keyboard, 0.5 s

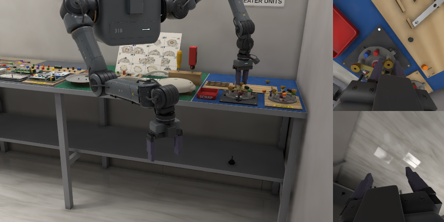R 4 534 1059, 0 100 0, -86 0 -50, 94. L 411 460 1775, 0 100 1, 91 0 42, 33. Base. Camera 531, 1 34 94, 100 -2 0

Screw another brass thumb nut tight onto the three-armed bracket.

L> q64
